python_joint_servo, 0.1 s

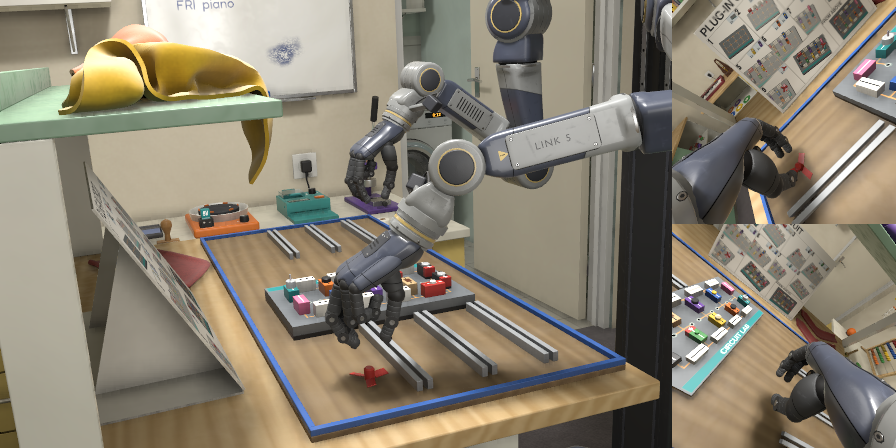R joints 59 1 -61 125 -1 -89 2, 409 -193 146, 0 -1 -100, 100 -1 0, 25, tips 15 27 124, 24 67 125, 6 67 126, -10 40 66, -21 39 59. L joints 52 65 -97 73 56 -41 18, 599 258 69, 0 0 -100, -97 23 0, 26, tips 15 -26 124, 24 -67 125, 6 -67 125, -10 -40 66, -21 -39 60. Torso joints 639. Base. Camera 881 1039 424, -29 -92 -24, -95 32 -6
right.servo_j([1.035, 0.019, -1.061, 2.189, -0.012, -1.556, 0.031])
right.gripper.move(0.025)
right.move_thumb(0.015, 0.027, 0.124)
right.move_index(0.024, 0.067, 0.125)
right.move_middle(0.006, 0.067, 0.126)
right.move_ring(-0.010, 0.040, 0.066)
right.move_little(-0.021, 0.039, 0.059)
left.servo_j([0.915, 1.130, -1.686, 1.278, 0.981, -0.718, 0.306])
left.gripper.move(0.026)
left.move_thumb(0.015, -0.026, 0.124)
left.move_index(0.024, -0.067, 0.125)
left.move_middle(0.006, -0.067, 0.125)
left.move_ring(-0.010, -0.040, 0.066)
left.move_little(-0.021, -0.039, 0.060)
torso.move(0.639)
base.move(0.000, 0.000, 0.000)

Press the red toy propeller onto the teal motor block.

right.move_middle(0.006, 0.067, 0.125)
left.servo_j([0.906, 1.112, -1.689, 1.253, 0.974, -0.699, 0.298])
left.gripper.move(0.022)
left.move_thumb(0.015, -0.030, 0.124)
left.move_index(0.023, -0.065, 0.125)
left.move_ring(-0.010, -0.040, 0.065)
